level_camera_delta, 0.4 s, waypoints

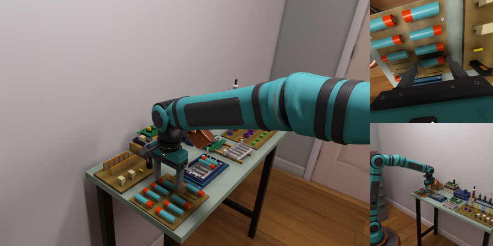R -22 537 674, 0 100 0, -80 0 60, 74. Camera 1348, 3 45 90, 100 -6 0

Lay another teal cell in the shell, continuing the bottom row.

R500500500500499500486
